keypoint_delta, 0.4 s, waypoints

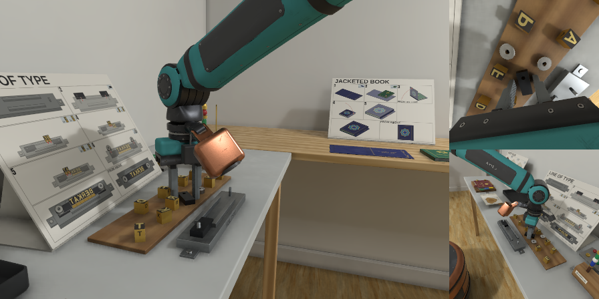R -79 241 636, 0 100 0, 90 0 43, 36. Camera 262, 0 22 98, 100 -1 0

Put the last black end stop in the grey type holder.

R500500500533500515469500485
